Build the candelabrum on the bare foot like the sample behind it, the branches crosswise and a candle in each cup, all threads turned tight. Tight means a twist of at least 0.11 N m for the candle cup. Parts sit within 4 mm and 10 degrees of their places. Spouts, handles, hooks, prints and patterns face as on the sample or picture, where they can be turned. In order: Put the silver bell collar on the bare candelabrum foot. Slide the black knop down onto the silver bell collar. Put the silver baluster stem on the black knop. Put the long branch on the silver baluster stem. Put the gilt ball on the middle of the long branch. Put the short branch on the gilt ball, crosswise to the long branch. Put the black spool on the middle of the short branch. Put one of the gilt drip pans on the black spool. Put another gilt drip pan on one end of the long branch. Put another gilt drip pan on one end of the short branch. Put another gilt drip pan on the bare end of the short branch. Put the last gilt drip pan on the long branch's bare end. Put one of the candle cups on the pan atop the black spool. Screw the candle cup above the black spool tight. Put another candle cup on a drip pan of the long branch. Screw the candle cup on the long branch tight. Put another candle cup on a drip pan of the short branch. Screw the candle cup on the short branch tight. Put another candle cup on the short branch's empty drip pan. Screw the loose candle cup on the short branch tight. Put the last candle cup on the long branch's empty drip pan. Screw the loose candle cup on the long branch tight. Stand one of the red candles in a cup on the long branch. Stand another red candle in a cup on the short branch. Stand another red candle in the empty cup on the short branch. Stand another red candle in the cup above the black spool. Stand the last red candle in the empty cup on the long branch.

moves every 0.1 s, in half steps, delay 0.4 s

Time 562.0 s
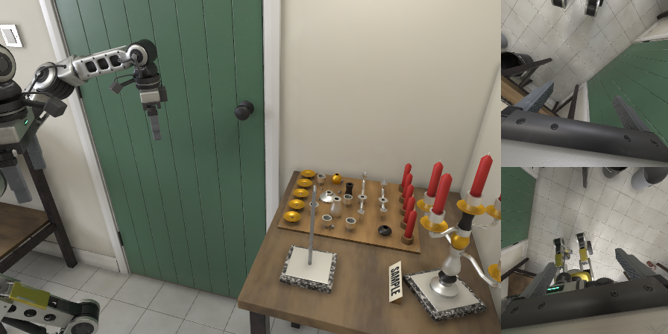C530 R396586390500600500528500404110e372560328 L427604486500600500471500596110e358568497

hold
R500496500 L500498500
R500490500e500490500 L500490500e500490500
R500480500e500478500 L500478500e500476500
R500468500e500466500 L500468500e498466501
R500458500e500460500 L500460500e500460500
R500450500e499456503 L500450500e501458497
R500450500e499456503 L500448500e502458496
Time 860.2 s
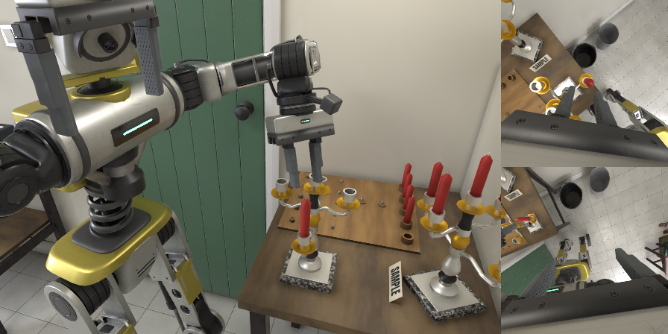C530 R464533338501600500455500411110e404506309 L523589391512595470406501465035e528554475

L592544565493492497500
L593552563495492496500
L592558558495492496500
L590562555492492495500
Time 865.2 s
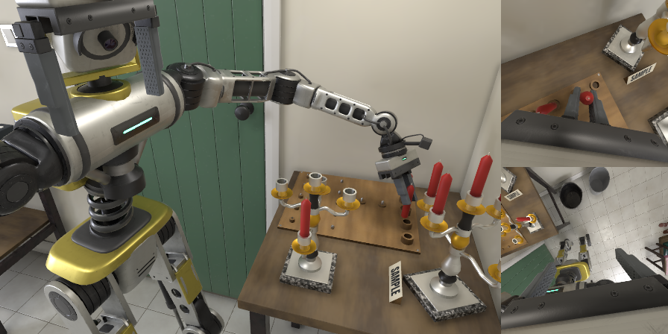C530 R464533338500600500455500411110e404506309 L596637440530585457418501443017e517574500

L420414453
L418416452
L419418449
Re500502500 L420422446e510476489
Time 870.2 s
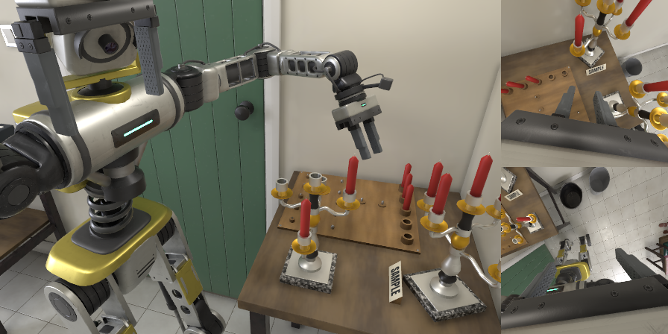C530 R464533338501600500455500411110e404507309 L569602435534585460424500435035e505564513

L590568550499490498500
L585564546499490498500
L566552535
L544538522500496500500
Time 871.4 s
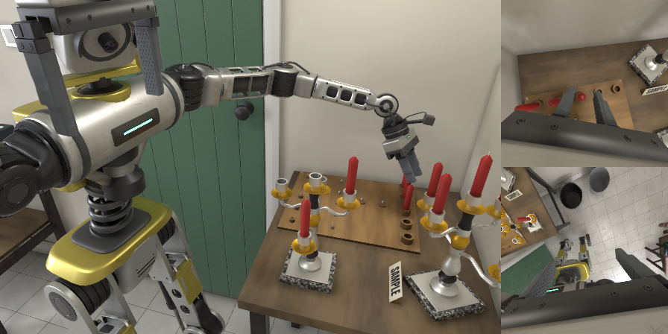C530 R464533338501600500455500411110e404506309 L608633459539585466435500424035e518573498

L502534499
L502552499
L502558499
L501556502
L500548500
L500536500
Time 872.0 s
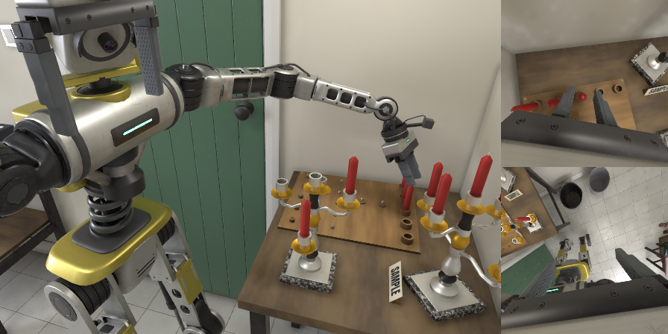C530 R464533338501600500455500411110e404506309 L608638459539585466435500424035e519576496

L499524498
hold
L498502501
hold
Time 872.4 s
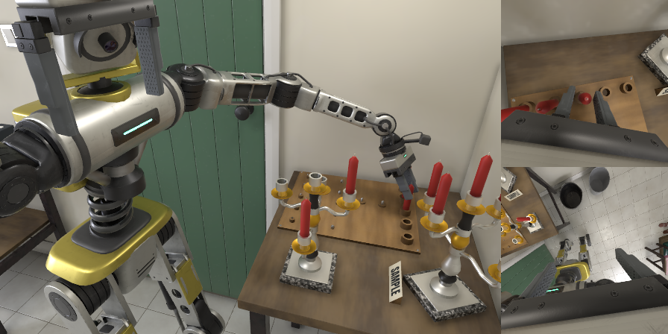C530 R464533338501600500455500411110e404506309 L608648459539585466435500424035e520579494

L501500502502500499477
hold
L500500500500500500500
hold
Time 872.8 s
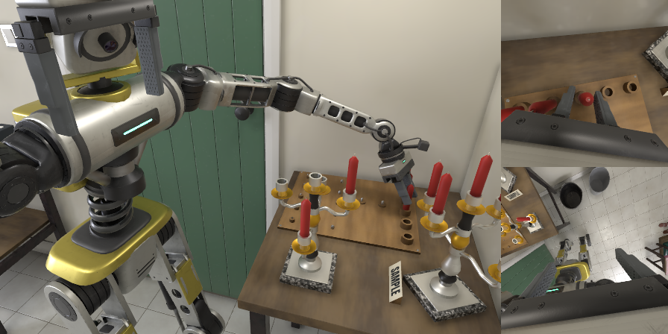C530 R464533338501600500455500411110e404506309 L608651459539585466435500424035e520581493

hold
L500500500500500500494
hold
hold
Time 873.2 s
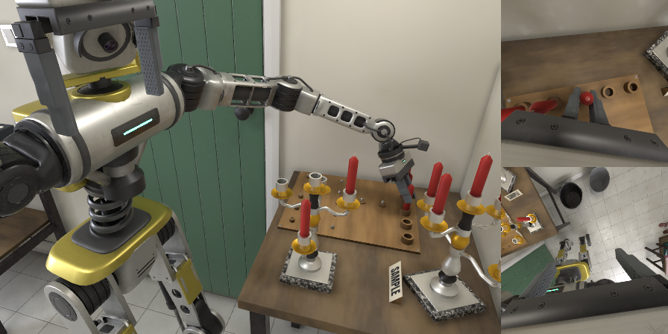C530 R464533338501600500455500411110e404506309 L608651459540585466435500424017e520581493

L500482500
L497464499
L490454495500504500500
L474454485500510500500
L452446476500522500500
L431436465500534500500
L417428457498542501500
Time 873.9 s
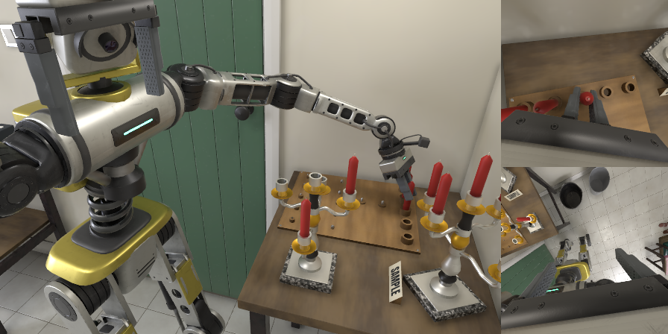C530 R464533338501600500455500411110e404506309 L608646459540585466435500424017e519578496

L410426452498548501500
L406426450498552501500
L404428451499554503500
L402430452499554503500
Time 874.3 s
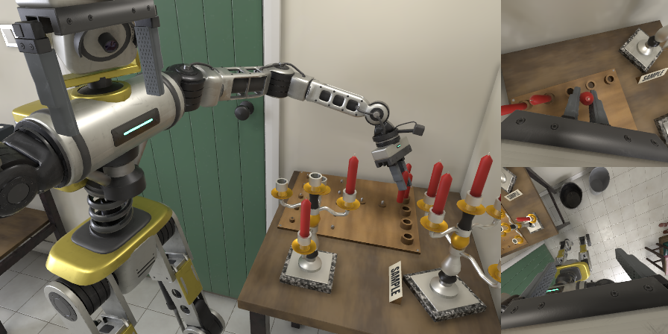C530 R464533338501600500455500411110e404506309 L596634453533585460422501438017e512572505

L401432453500556500500
L400432451500556500500
L398434453498556501500
L396438454499556503500
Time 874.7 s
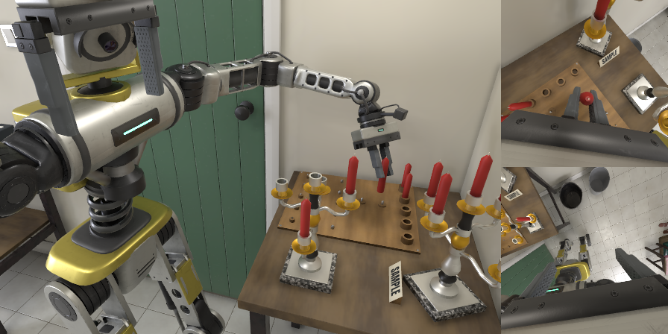C530 R464533338501600500455500411110e404506309 L579620444518585451406500466017e508568510

L396440454499556503500
L393444453498554501500e518488487
L393448453498552501500e519488486
L397458455500546500500e521492480
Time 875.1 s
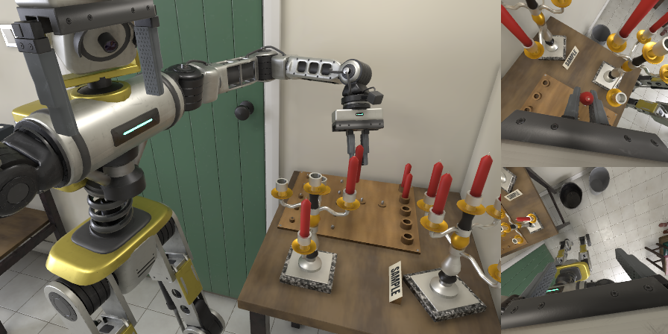C530 R464533338501600500455500411110e404506309 L557606434498585448400501506017e506566512

L406468462501540502500e520494476
L427480470499528503500
L449490478498518501500
L466498486498512501500
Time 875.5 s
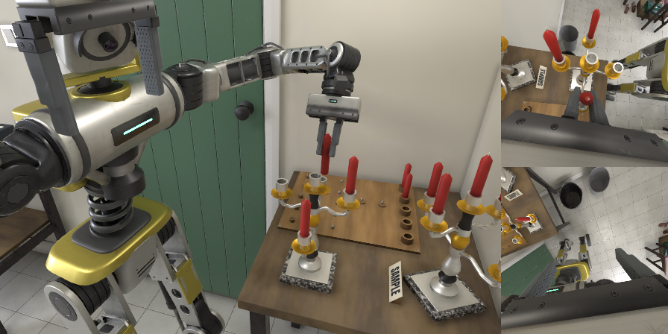C530 R464533338501600500455500411110e404506309 L535594425478585453410501544017e509563510

L479500492500508500500
L491500496
hold
hold
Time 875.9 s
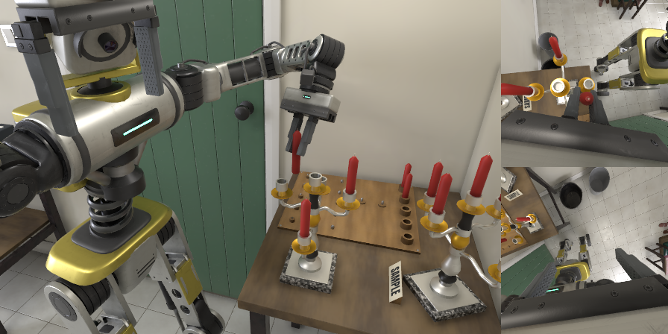C530 R464533338501600500454500411110e404506309 L518590418468585459422500562017e513563506

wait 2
L492502491
L482504483
L478506480
L483508484
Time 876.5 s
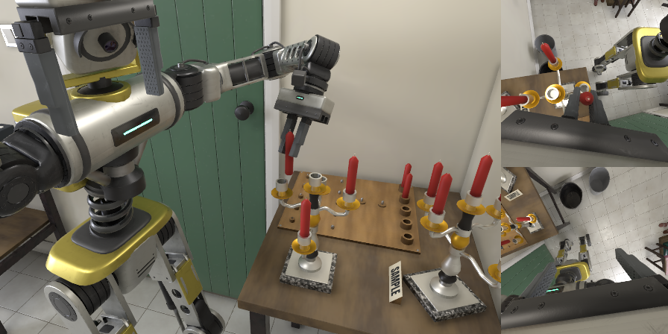C530 R464533338501600500455500411110e404506309 L515590417466585460424500565017e513563505

L490514492
L496522498
L500526500
L500526500
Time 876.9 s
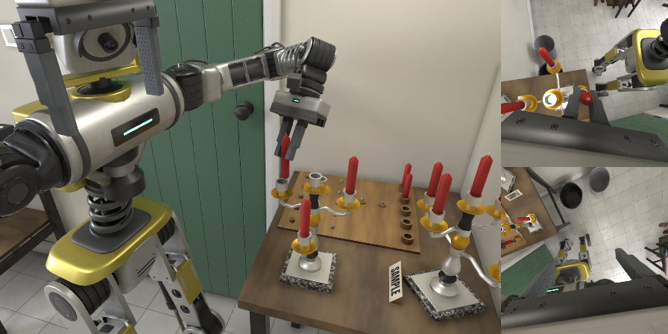C530 R464533338501600500455500411110e404506309 L512591414466585460424500565017e515563503

L500528500
L500528500
L500520500
hold
